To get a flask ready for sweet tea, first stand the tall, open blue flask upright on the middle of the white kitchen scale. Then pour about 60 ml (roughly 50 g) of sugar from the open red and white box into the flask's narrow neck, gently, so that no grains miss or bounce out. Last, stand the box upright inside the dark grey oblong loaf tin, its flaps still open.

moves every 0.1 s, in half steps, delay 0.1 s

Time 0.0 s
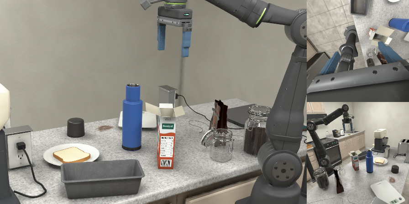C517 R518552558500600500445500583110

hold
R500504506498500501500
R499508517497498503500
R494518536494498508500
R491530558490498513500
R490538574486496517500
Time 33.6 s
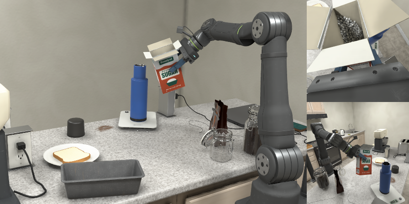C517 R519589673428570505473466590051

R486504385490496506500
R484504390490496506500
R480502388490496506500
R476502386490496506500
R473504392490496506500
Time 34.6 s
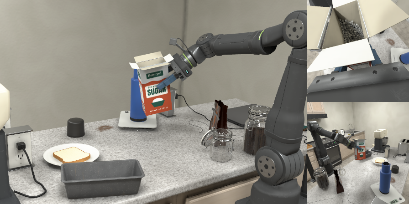C517 R504592612422561488471481594051

R453502396490496506500
R449500398488496508500
R448502400488496508500
R446504401490496506500
R446504401490496506500
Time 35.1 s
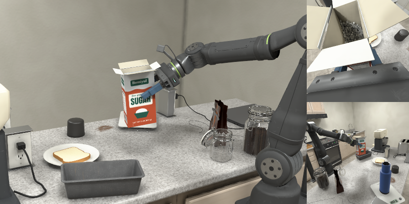C517 R491594585419555480469488594051

R446506401490498506500
R448512402490498506500
R446516401490496506500
R446524407490496506500
R447536408490496506500
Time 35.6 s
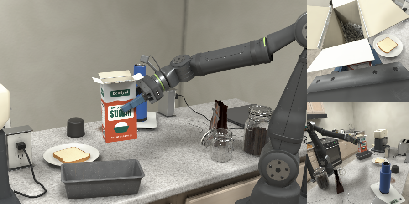C517 R476599558417549474468496594051

R460556426493496504500
R471574445494498502500
R482588470
R492592491
R498580501
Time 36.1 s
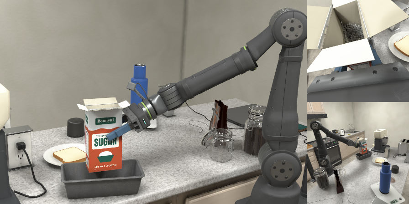C517 R469619545416546470466499594051

R500568503
R500550500
R500534500
R500518500
R500508500
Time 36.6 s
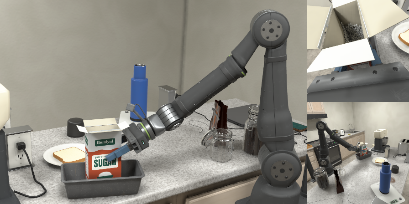C517 R469632546416546470466499594051

hold
R501498502498500501500
hold
R500498500
R500498500498500501500
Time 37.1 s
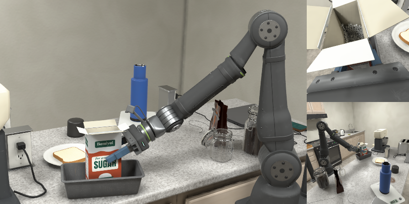C517 R469632546416546470466500594051

R500498500498500501535
hold
hold
R500498500
hold
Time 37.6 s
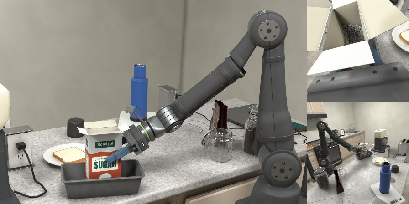C517 R469632546416546470466500594076

hold
R500502500500500500515
R503500500
R507496502
R519490507
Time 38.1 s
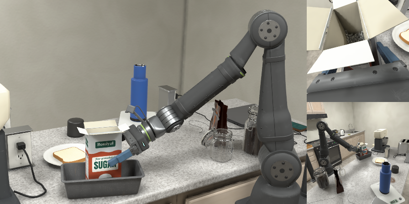C517 R470632546416545470466500594101

R530484511
R547472518
R559458523
R565448523
R558448521
